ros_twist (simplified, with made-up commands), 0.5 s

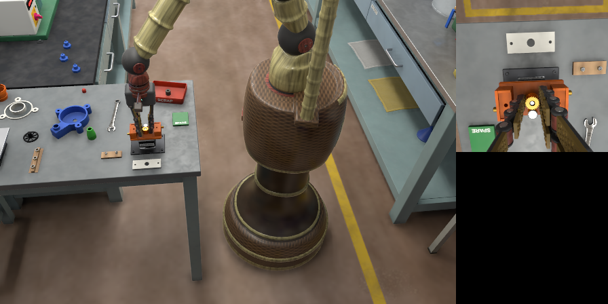R 519 274 934, 2 1 -100, 97 23 2, 23. Base. Camera 140 1290 1974, 6 -67 -74, -99 -11 2

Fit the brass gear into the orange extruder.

twist: {linear: {x: -0.001, y: 0.003, z: 0.041}, angular: {x: 0.01, y: -0.01, z: 0.04}}
gripper: {position: 0.056}
cmd_vel: {linear: {x: 0.000, y: 0.000}, angular: {z: 0.000}}
